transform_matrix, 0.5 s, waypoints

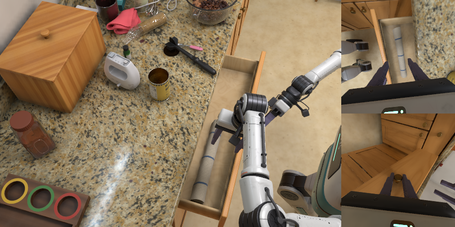R 394 -75 790, 40 77 -50, -7 57 82, 30. L 458 91 951, 18 2 -98, 98 12 18, 70. Base. Camera 373 601 1946, 26 -46 -85, -90 -43 -4
right matrix: -0.913 -0.071 0.403 0.394 0.293 0.573 0.766 -0.075 -0.285 0.817 -0.502 0.790; gripper: 0.030
left matrix: -0.124 0.976 0.180 0.458 0.992 0.122 0.023 0.091 0.001 0.181 -0.983 0.951; gripper: 0.070
base: 0.000 0.000 0.000

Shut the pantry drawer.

right matrix: -0.803 -0.074 0.591 0.482 0.454 0.567 0.687 -0.065 -0.386 0.821 -0.422 0.790; gripper: 0.021
left matrix: -0.133 0.975 0.176 0.400 0.991 0.131 0.019 0.109 -0.005 0.177 -0.984 0.996
base: 0.001 0.000 0.000
